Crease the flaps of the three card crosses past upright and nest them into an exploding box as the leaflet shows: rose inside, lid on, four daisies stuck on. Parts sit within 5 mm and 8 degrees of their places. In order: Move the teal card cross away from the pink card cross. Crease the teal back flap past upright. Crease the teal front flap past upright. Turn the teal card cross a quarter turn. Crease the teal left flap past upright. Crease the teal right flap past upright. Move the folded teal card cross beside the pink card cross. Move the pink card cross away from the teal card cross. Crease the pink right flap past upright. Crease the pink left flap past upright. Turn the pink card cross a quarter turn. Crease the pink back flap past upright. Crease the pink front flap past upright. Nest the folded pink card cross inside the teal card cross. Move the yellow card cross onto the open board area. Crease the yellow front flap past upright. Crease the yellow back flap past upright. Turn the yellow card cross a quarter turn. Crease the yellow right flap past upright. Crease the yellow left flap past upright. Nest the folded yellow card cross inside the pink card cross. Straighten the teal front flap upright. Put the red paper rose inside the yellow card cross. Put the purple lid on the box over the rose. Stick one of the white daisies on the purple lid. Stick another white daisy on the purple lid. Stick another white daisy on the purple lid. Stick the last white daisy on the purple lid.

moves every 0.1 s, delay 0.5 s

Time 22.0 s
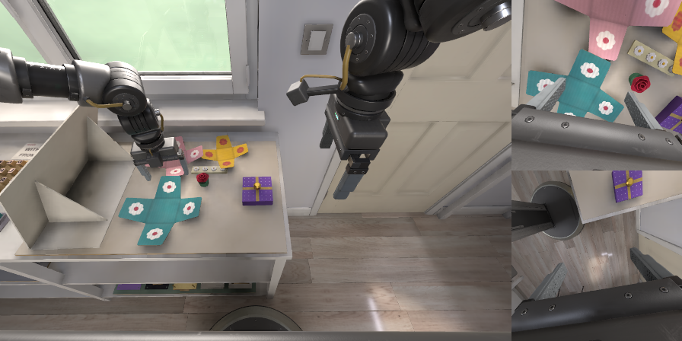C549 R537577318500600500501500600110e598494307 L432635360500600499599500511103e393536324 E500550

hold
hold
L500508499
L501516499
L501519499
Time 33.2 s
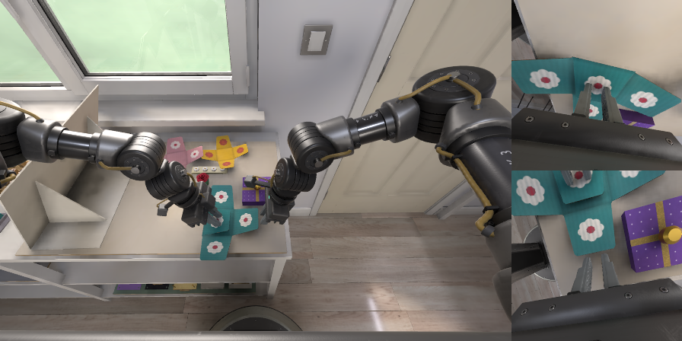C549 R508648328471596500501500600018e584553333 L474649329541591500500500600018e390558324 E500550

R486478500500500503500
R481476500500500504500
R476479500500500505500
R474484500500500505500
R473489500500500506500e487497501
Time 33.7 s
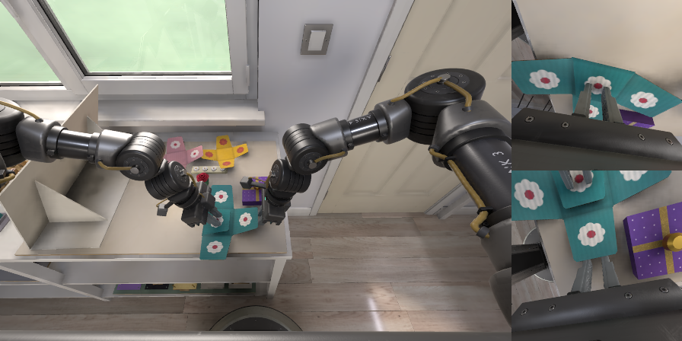C549 R505646329471596500501500600018e581554334 L474649329541591500500500600018e390558324 E500550

R474493500500500505500
R476495500500500503500
R478495500
R482494501500500501500
R485494501
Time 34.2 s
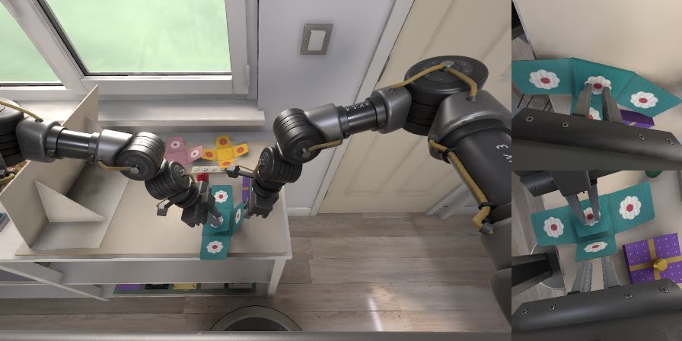C549 R492636329462593500501500600018e576549334 L474649329541591500500500600018e390558324 E500550

R492496500
R498498500 L498501500
R501499500 L493496500
L486490499
R499500500 L480484499
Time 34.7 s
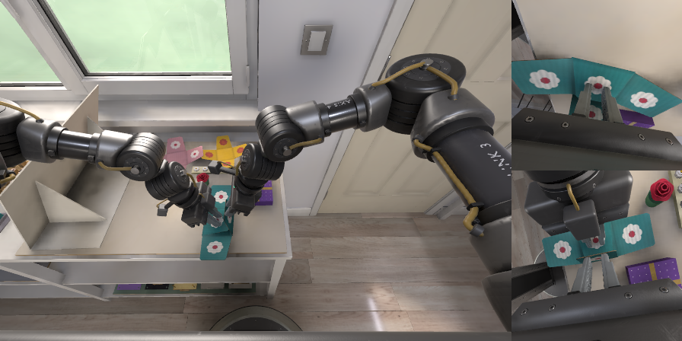C549 R482633329459591500501500600018e568549335 L474649329541591500500500600018e390558324 E500550

R496501500 L476483500
R490504500 L473485500500500501500
R485506500 L474485500500500503500
R485509499 L482477500500500508500e501471499
R487511500 L492470500500502512500e519461510
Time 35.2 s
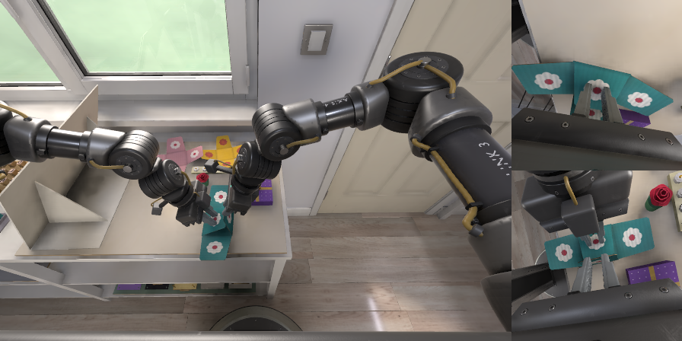C549 R481632329459591500501500600018e567548334 L470646329541591500500500600018e387557322 E500550

R490514500 L499476500501508511500
R492518500 L503486500502514507500
R498524500e494516499 L502493500502517503500
R505527500e504516500 L501494500502517502500
R506523500 L502495499503517503500
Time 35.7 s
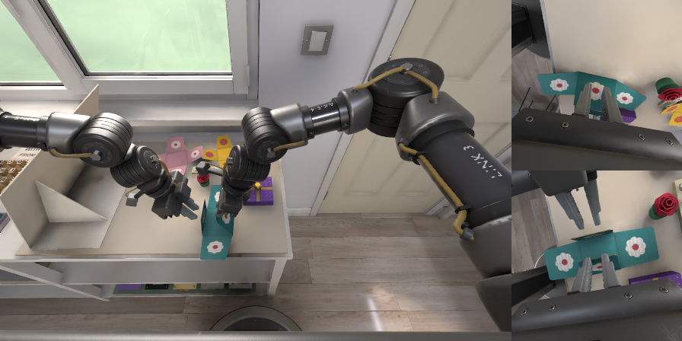C549 R475636329459591500501500600018e561551334 L459634329532595500501500600018e382543318 E500550

R505516500 L505494499503518503500
R502507500 L505494500502518503500
L502496499502517503500
L501497500503517502500e512492505
L501498500503517502500
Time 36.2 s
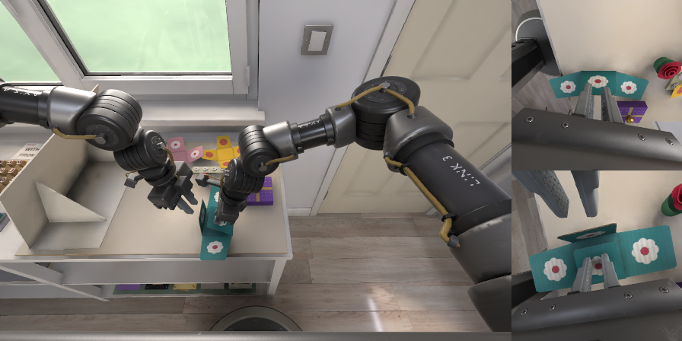C549 R474647329459591500501500600018e559559334 L459628328523597496530496595018e388535321 E500550

L502499500502518502500
L502500500502518503500
L501499500502517503500
R501501499 L501499500502517502500
R507496500 L501499500503517502500
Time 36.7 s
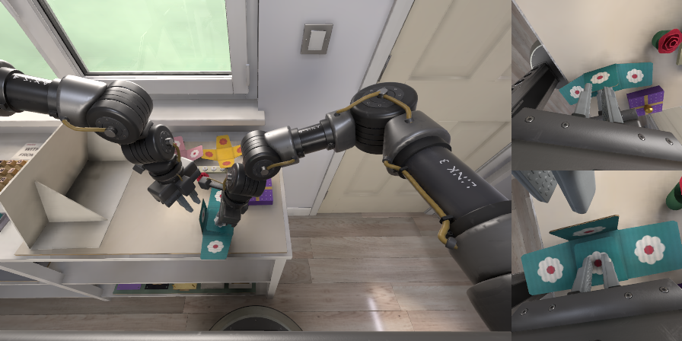C549 R475649329459591501501500600017e559561334 L461627328517598495559494581018e394533323 E500550

R514490500 L501499500503518503500e512491503
R520484500 L502498500503518503500
R525482499 L503498500502518503500
R527484499500500499500 L502499500502517502500
R526485500500500497500 L501500501503517502500
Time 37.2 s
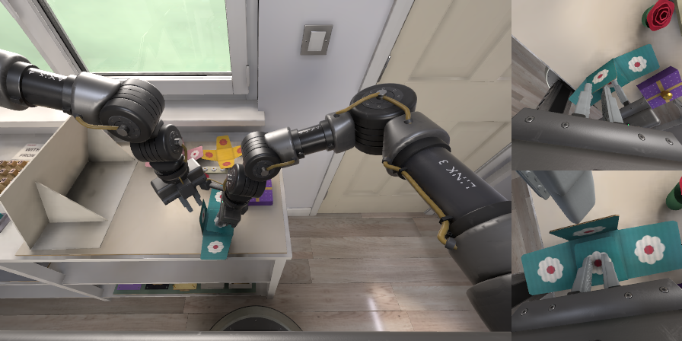C549 R476649329459591501501500600018e561560334 L461627328511599494582494557018e399531325 E500550

R518478500499500492500 L501500501503517503500
R508470500500500488500e478458498 L502500500502516503500
R502478499500500490500e478468498 L501500500501510501500
hold
L500500500
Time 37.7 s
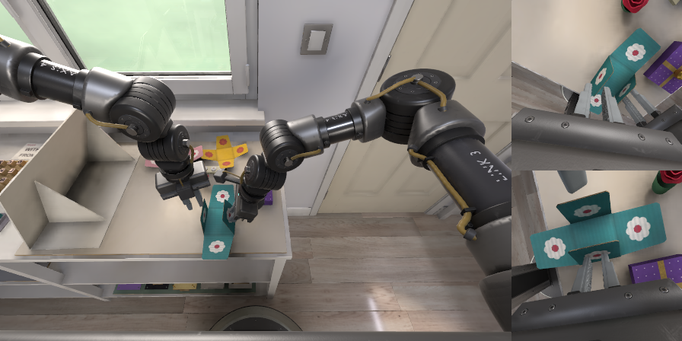C549 R488640329461592501501499600018e572553334 L462626329505600497596496527018e405527327 E500550

hold
hold
hold
hold
R499500500 L499500499
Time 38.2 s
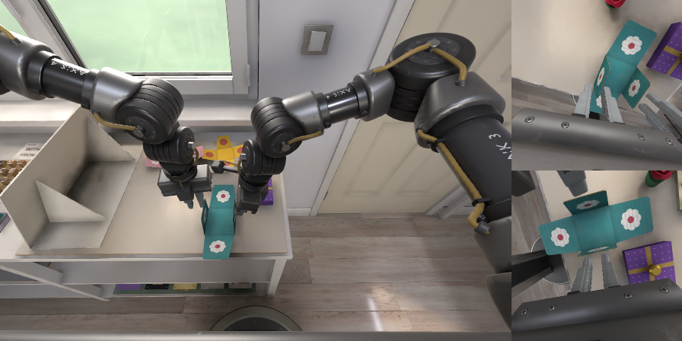C549 R491632329472596500501500600018e567542334 L463626329502600498599498512018e408526328 E500550

R499500500
hold
hold
R509503500 L501499500502507501500
R519508500500499500500 L502499501502514502500
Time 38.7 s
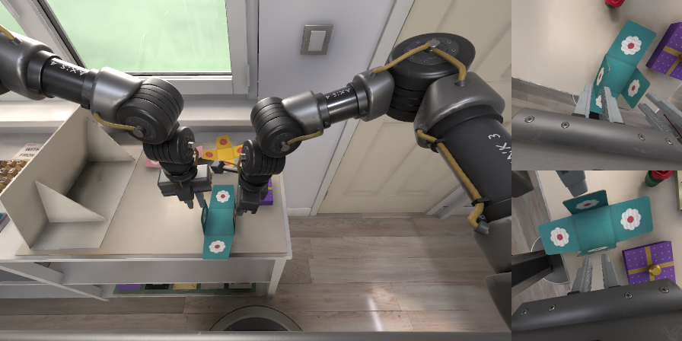C549 R490632329472596500501500600018e566542334 L463626329502600498599498512018e408526328 E500550

R529512501500499501500 L503500501502511502500
R535515501 L502500500
R536516500
R534516500e534509496
R528512500e527507495
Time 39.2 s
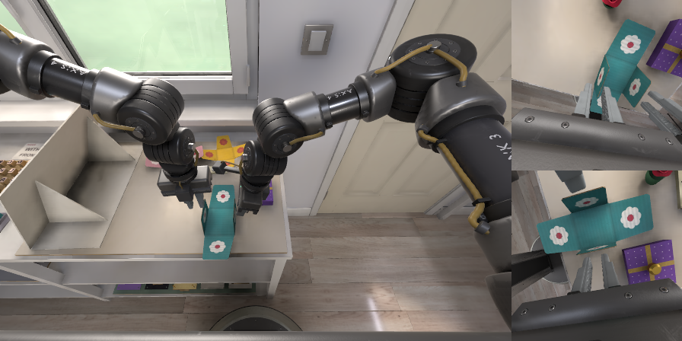C549 R494634329472596500500500600018e570543334 L463626329501600499600499503018e410526328 E500550

R521509501500500501500e521505496 Le502498500
R511504500e513503497
R504501500500500500500
hold
L499499501500500500500
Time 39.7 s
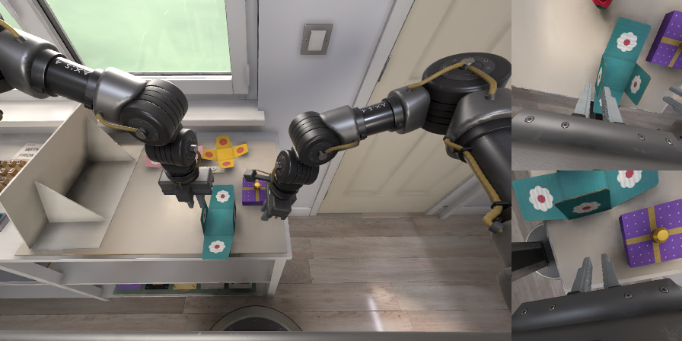C549 R510641329471596500500500600018e584548333 L463626329500600500600500499018e410525328 E500550

L500502500500500500512
L503508501
L504515502499501500500
L503519501
L501518501
